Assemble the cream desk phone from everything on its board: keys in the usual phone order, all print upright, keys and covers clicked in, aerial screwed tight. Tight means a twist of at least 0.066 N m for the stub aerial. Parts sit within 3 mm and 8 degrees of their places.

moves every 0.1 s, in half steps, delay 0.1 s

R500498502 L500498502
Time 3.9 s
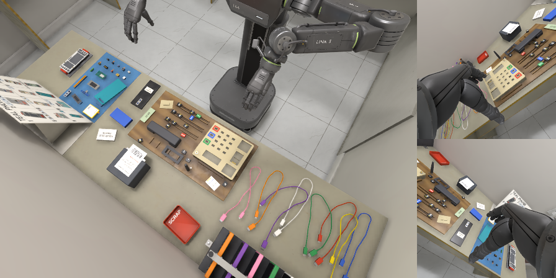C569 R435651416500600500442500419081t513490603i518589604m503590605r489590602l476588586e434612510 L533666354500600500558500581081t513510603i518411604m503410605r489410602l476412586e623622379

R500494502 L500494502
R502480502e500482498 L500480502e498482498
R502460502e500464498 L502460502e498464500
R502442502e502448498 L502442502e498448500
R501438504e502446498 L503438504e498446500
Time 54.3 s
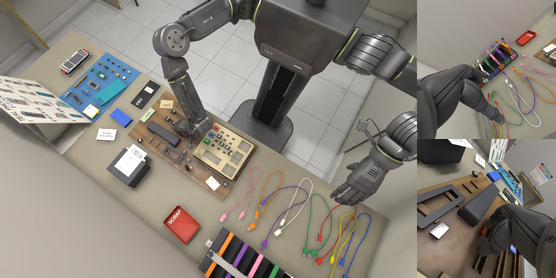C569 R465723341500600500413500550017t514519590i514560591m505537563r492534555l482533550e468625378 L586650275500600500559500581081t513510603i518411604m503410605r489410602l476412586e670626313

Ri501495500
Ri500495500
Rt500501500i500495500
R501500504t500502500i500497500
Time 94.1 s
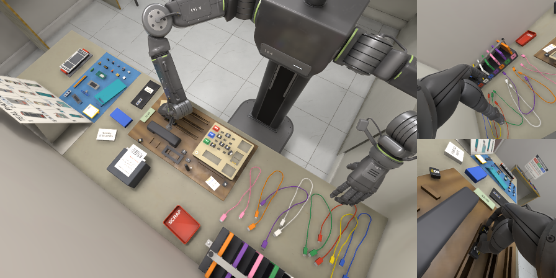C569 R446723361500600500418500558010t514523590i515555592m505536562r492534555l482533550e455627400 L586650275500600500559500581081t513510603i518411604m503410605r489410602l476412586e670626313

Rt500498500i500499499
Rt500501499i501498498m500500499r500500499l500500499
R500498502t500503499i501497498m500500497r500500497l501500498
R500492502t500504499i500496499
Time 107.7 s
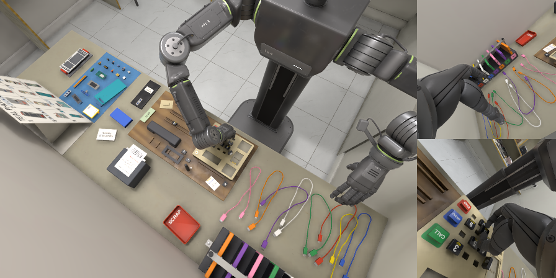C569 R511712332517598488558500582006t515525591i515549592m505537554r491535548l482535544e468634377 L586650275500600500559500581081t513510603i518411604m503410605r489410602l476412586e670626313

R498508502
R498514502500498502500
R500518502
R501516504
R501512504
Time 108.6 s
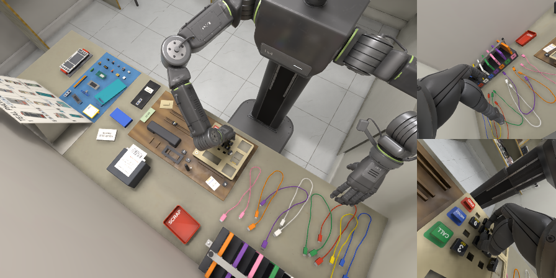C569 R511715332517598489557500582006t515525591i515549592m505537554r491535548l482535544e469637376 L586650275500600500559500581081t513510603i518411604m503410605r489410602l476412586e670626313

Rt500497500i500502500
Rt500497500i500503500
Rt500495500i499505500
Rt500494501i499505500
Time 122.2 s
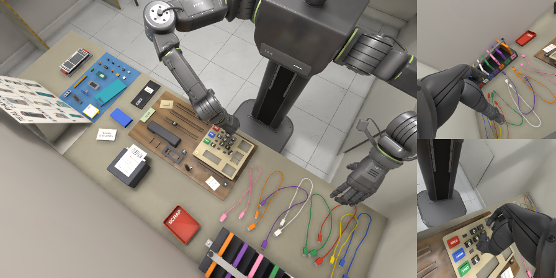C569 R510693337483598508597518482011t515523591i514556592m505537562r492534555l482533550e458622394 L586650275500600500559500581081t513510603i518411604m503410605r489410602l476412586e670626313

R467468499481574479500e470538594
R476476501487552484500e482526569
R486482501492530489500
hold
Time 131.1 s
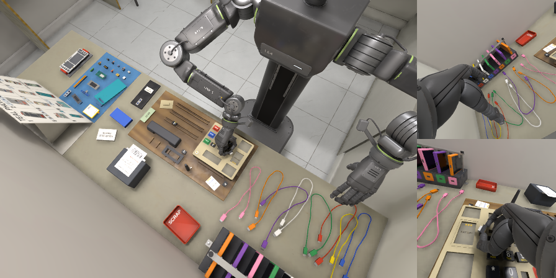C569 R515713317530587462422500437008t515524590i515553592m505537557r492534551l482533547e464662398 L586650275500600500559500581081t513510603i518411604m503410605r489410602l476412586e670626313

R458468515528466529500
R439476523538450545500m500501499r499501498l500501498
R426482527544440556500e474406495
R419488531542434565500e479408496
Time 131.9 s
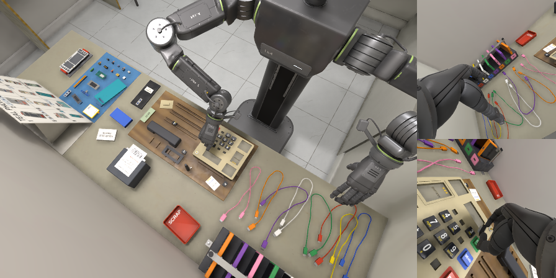C569 R492708327481598504472499404009t515524590i515553592m505538555r491535548l482534544e457639397 L586650275500600500559500581081t513510603i518411604m503410605r489410602l476412586e670626313

R417512544507432582500e486480533
R417520544498432582500e481510559
R421530543492434579500e481548586
R434542538486440570500e485570597
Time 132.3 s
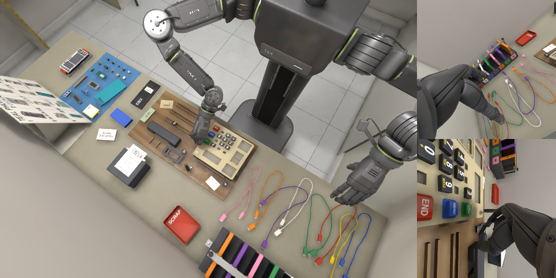C569 R479709332443582495507499400009t515524590i515553592m505538555r491535548l482535544e454635403 L586650275500600500559500581081t513510603i518411604m503410605r489410602l476412586e670626313

R452548532484448560500e496578589
R470544523485462544500e502564567
R486536513490476529500e506548538
R497522507493488514500
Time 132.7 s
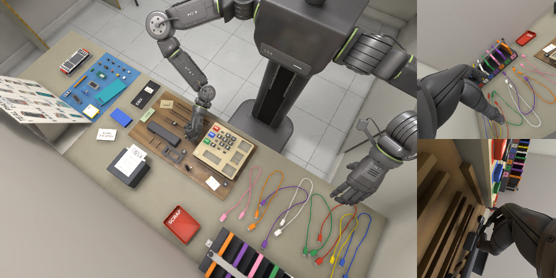C569 R468716337422554467539500408009t515524590i515553592m505538555r491535548l482535544e453646418 L586650275500600500559500581081t513510603i518411604m503410605r489410602l476412586e670626313

R501512504497494507500
hold
R500500502
hold
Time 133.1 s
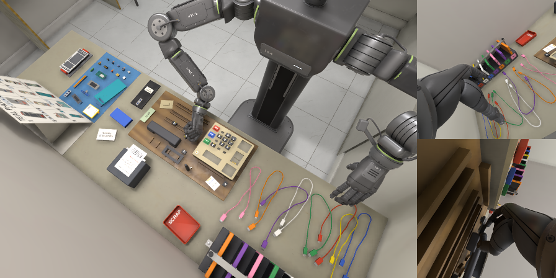C569 R468718337421549463543500410009t515524590i515553592m505538555r491535548l482535544e453650420 L586650275500600500559500581081t513510603i518411604m503410605r489410602l476412586e670626313

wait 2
R500500500500512498500
R500504500500522498500
R500508500500522498500
R500512500
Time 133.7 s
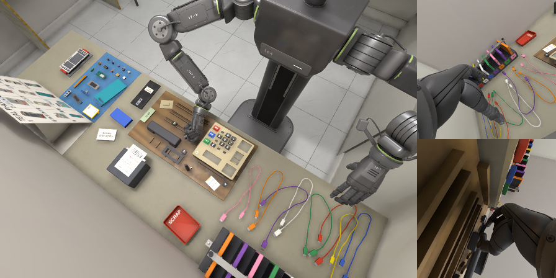C569 R468719337419550468536500407009t515524590i515553592m505538555r491535548l482535544e454651418 L586650275500600500559500581081t513510603i518411604m503410605r489410602l476412586e670626313

R500514502
R500514502
R500510502
R500506502t499502499i500496498
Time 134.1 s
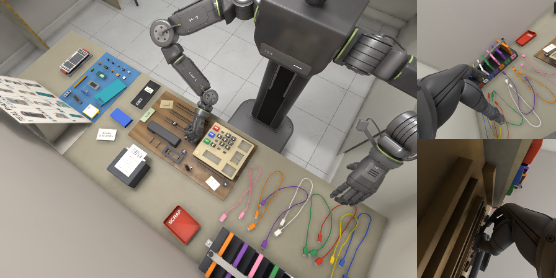C569 R468721337418550472533500405009t515524590i515553592m505538555r491535548l482535544e455653416 L586650275500600500559500581081t513510603i518411604m503410605r489410602l476412586e670626313

Rt500501500i500499500
Rt500499500i500501500
Rt500498500
Rt500498500i500502500
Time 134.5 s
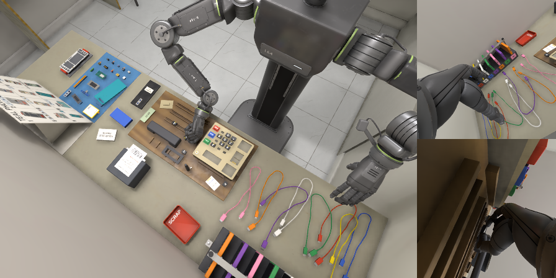C569 R468722337418550472533500406010t515523591i515554592m505538555r491535548l482535544e455654416 L586650275500600500559500581081t513510603i518411604m503410605r489410602l476412586e670626313

Rt500497500i500502500
Rt500497500i500504500
Rt499499500m500499503r500500502l500499502
Ri499503499m500500505r500499503l500499503
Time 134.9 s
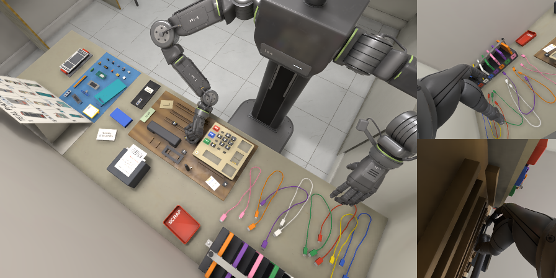C569 R468722337418550472533500406015t515520591i515557592m505538555r491535548l482535544e455654416 L586650275500600500559500581081t513510603i518411604m503410605r489410602l476412586e670626313

Ri499501499m500500505l500499502
Rm500500504r500498503l501499503
R500492502m500499503r500498503
R500486502l501499502
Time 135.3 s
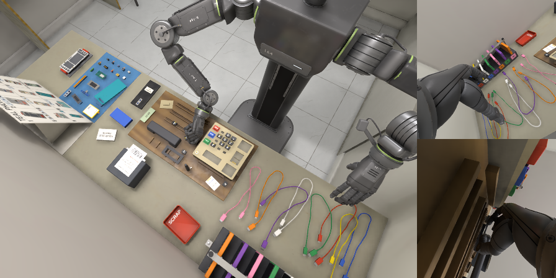C569 R468722337418550472533500406015t514520591i514559591m505537561r492533552l482533548e455654416 L586650275500600500559500581081t513510603i518411604m503410605r489410602l476412586e670626313

R500474502501500496500r500500502
R498466502503500487500l500500501
R496458501512500467500l500500501
R492450500520500447500r500501501e479424535
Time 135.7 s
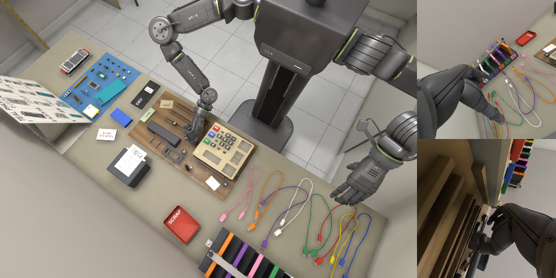C569 R468718337421554472533500406015t514520591i514559591m505536562r492533554l482533549e454652418 L586650275500600500559500581081t513510603i518411604m503410605r489410602l476412586e670626313

R492442500529500425500e479404539
R492436500533500410500r500501501e484388532
R494436499531500412500e492392520 Le500498498
R495440497525500421500e498396502
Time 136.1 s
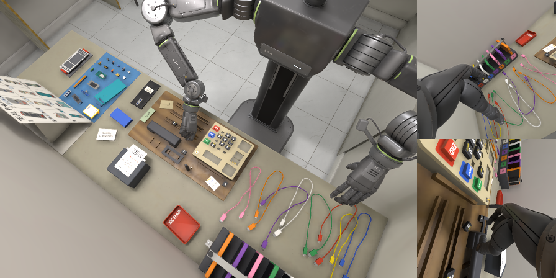C569 R467712337444581482533502406015t514520591i514559591m505536562r492534555l482532550e451638424 L586650275500600500559500581081t513510603i518411604m503410605r489410602l476412586e670626313

R495448495521502432500e503410487
R491462496520502441500e505434483
R491474494518504447500e502480489
R493484495512502459500e500506498
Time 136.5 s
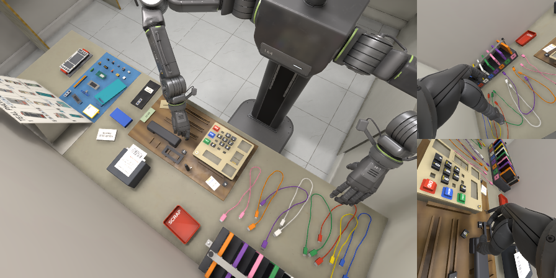C569 R467704337486599496533501406015t514520591i514559591m505536562r492534555l482532550e451623423 L586650275500600500559500581081t513510603i518411604m503410605r489410602l476412586e670626313

hold
hold
hold
hold
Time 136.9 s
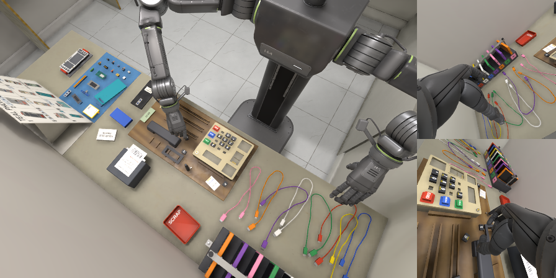C569 R467702337500600500533500405015t514520591i514559591m505536562r492534555l482532550e451623423 L586650275500600500559500581081t513510603i518411604m503410605r489410602l476412586e670626313

hold
L500498502
Re499498496 L500492502e498492498
R502500502e500492492 L500484502e498484498
Re500486490 L501474504e500474498
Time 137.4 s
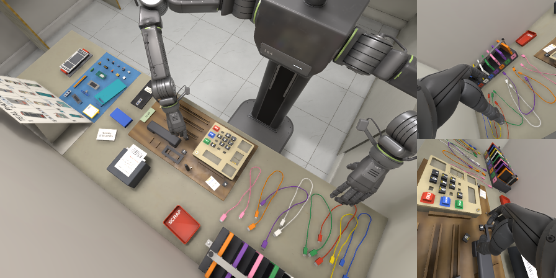C569 R467702337500600500533500405015t514520591i514559591m505536562r492534555l482532550e451623423 L586650275500600500559500581081t513510603i518411604m503410605r489410602l476412586e670626313

Re499482486 L501466504e500464498
Re501478484 L501458504e500456498
R500500502e500474482 L500454502e500452498
Re500474482 L500450502e498450498
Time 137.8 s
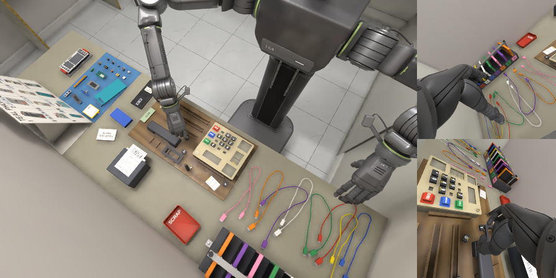C569 R467702337500600500533500406015t514520591i514559591m505536562r492534555l482532550e451620422 L586644275500600500559500581081t513510603i518411604m503410605r489410602l476412586e670621313

Re502474481 L500450502e498448498
Re502476481 L500450502e498450498
Re503478483 L500454502e500454498
R501498504e501482485 L500460502e500460498
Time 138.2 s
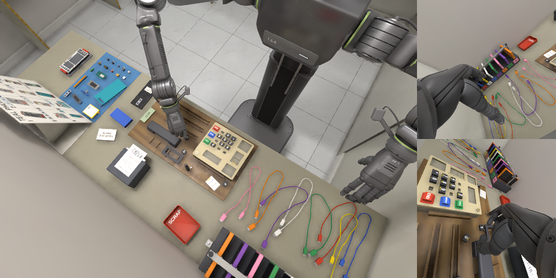C569 R467702337500600500533500406015t514520591i514559591m505536562r492534555l482532550e451616419 L586637275500600500559500581081t513510603i518411604m503410605r489410602l476412586e670613313

Re502486489 L500468502e500468498
L501478504e500478498
hold
hold
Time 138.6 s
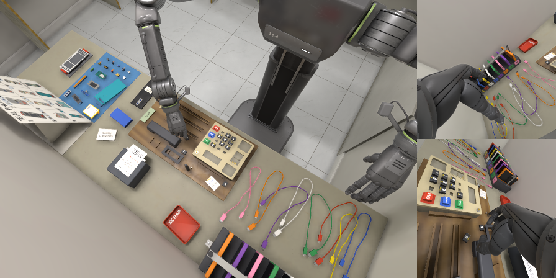C569 R467702337500600500533500406015t514520591i514559591m505536562r492534555l482532550e451613417 L586631275500600500559500581081t513510603i518411604m503410605r489410602l476412586e670607313

hold
R497496505500504500500t500499500i500501500
R491492508500510500500t499496500i499504500e498500513
R481492516500526500500e497504527
R470494524500544500500e496518552
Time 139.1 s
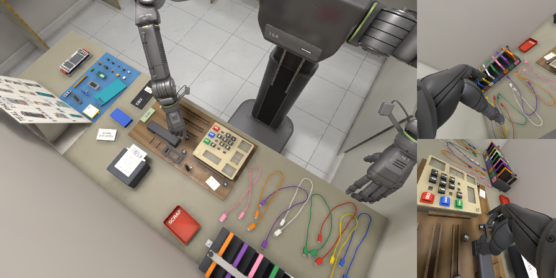C569 R467702337500600500532500405015t514520591i514559591m505536562r492534555l482532550e451613417 L586631275500600500559500581081t513510603i518411604m503410605r489410602l476412586e670607313

R456496534500568500500i500501500
R443498540498588500500t500499500
R431496543496602503500 L500498502
R425496544496610503500
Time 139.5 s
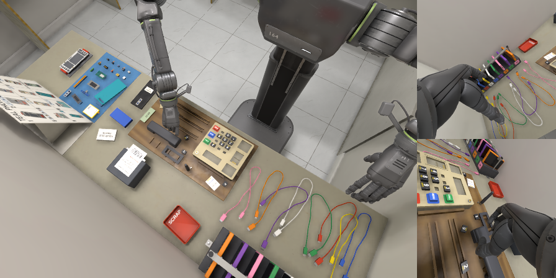C569 R461702342501600501499501400021t513516591i514563592m505536562r492534555l482532550e451618427 L586631275500600500559500581081t513510603i518411604m503410605r489410602l476412586e670607313

R425496544496612503500
R426496546496610503500e506520517
R428498545496610503500e502512502
R430498547499610504500
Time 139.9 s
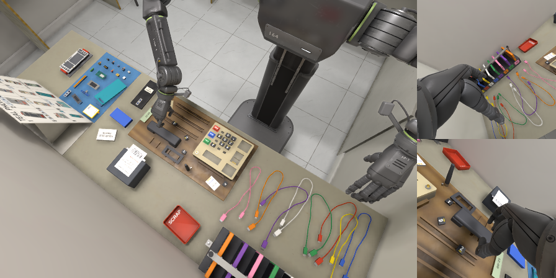C569 R449701349500600500441500420021t513516591i514563592m505536562r492534555l482532550e452624436 L586631275500600500559500581081t513510603i518411604m503410605r489410602l476412586e670607313

R430500547499610504500e499508474
R432504547500610502500e499510464
R432508547500608502500e499510457
R434514546502608502500e499506445
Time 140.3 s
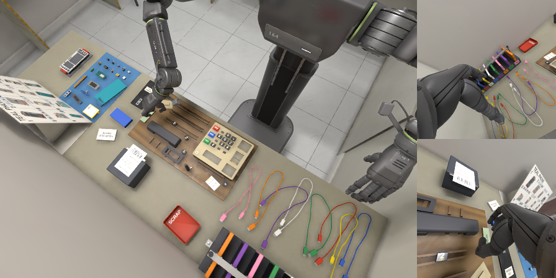C569 R437702357498600499405498470021t513516591i514563592m505536562r492534555l482532550e452625433 L586631275500600500559500581081t513510603i518411604m503410605r489410602l476412586e670607313

R439524543502606502500e497488427
R444530538502602502500e500480408
R457534529502590502500e503480407
R471532518502574502500e508490419
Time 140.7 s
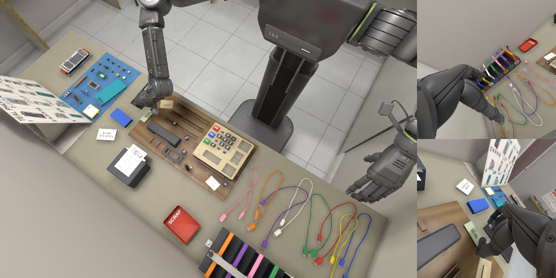C569 R426705364498600500405498530021t513516591i514563592m505536562r492534556l482532550e452625424 L586631275500600500559500581081t513510603i518411604m503410605r489410602l476412586e670607313

R486522509502548502500e508498441
R495510503
hold
hold
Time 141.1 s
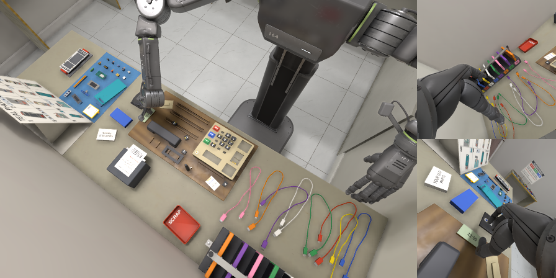C569 R422710367498600502419497559021t513516591i514563592m505536562r492534556l482532550e453623413 L586631275500600500559500581081t513510603i518411604m503410605r489410602l476412586e670607313

hold
hold
Rt500500501i500501502m500500501
Rt501496506i500507508m499501510
Rt501487513i502516513m499511529
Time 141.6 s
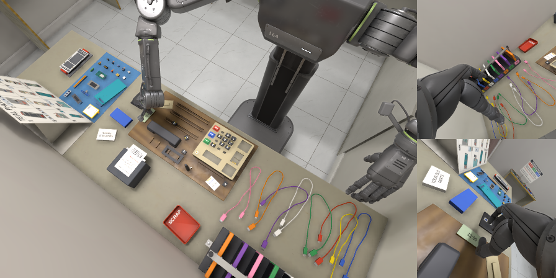C569 R422710367498600502420497560021t513516591i514563592m505536562r492534556l482532550e453623413 L586631275500600500559500581081t513510603i518411604m503410605r489410602l476412586e670607313

Rt500478512i504522510m499537540
Rt500479506i506517504m501549531
Rt499487500i503506500m501540513
Rt499494498i503503499m501522501
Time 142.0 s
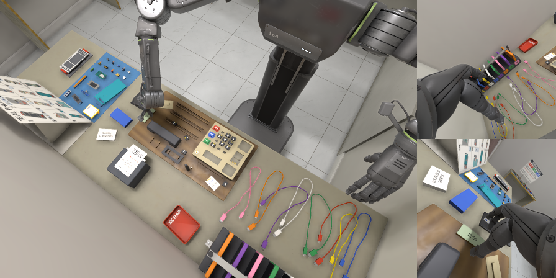C569 R422710367498600502420497560069t514495605i517587605m504568604r492534556l482532550e453623413 L586631275500600500559500581081t513510603i518411604m503410605r489410602l476412586e670607313

Rt499498499
hold
hold
hold
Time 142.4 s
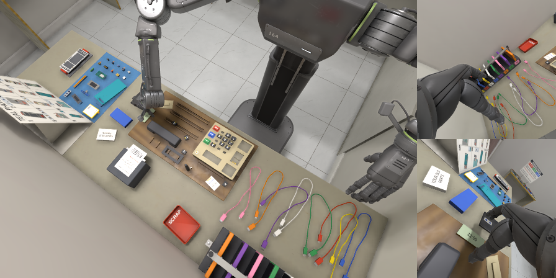C569 R422710367498600502420497560081t513490603i520589604m505589605r492534556l482532550e453623413 L586631275500600500559500581081t513510603i518411604m503410605r489410602l476412586e670607313

hold
R501504504t500511501i500491501m500494500
R501508504t500516501i500485501m500488500e502498489
R501510504498500502500t500516501i500486501m500488500e502496487
R500510502t500514500i500488500m500488500e502494489
R500508502t500512500i500488500m500488500e502498489
